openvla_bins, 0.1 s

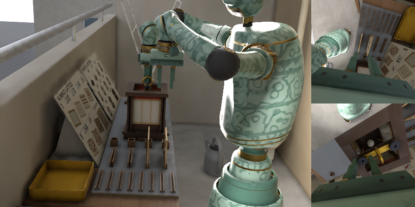R -34 -107 1660, -5 95 30, -25 28 -93, 34. L 34 -65 1307, -5 95 31, -100 -5 -1, 30. Base. Camera 1415, 4 -95 -31

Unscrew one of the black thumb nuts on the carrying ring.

128 128 128 126 168 141 89 128 128 128 128 128 128 70 128 128 128
